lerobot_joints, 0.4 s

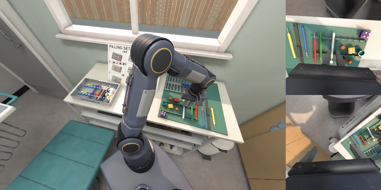R joints -16 13 10 77 -21 99 25, 413 -168 309, 0 0 -100, 0 100 0, 110. L joints -28 26 -19 101 -13 59 53, 443 158 89, -1 0 -100, -57 82 1, 17. Torso joints 414. Base. Head 52 52. Camera 19 59 622, 38 49 -78, 78 -62 0
{"right_j1.pos": -16.0, "right_j2.pos": 12.7, "right_j3.pos": 10.5, "right_j4.pos": 76.8, "right_j5.pos": -20.5, "right_j6.pos": 99.4, "right_j7.pos": 24.6, "right_grip.pos": 100, "left_j1.pos": -28.3, "left_j2.pos": 25.9, "left_j3.pos": -19.5, "left_j4.pos": 101.0, "left_j5.pos": -13.2, "left_j6.pos": 59.4, "left_j7.pos": 52.8, "left_grip.pos": 15, "t1.pos": 414.2, "forward.pos": 0.0, "left.pos": 0.0, "turn_left.pos": 0.0, "pan.pos": 51.5, "tilt.pos": 51.6}

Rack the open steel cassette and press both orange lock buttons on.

{"right_j1.pos": -16.0, "right_j2.pos": 12.6, "right_j3.pos": 10.5, "right_j4.pos": 76.8, "right_j5.pos": -20.4, "right_j6.pos": 99.4, "right_j7.pos": 24.6, "right_grip.pos": 100, "left_j1.pos": -29.1, "left_j2.pos": 35.1, "left_j3.pos": -17.7, "left_j4.pos": 94.2, "left_j5.pos": -10.9, "left_j6.pos": 57.5, "left_j7.pos": 55.3, "left_grip.pos": 16, "t1.pos": 414.2, "forward.pos": 0.0, "left.pos": -0.1, "turn_left.pos": 0.0, "pan.pos": 51.5, "tilt.pos": 51.6}
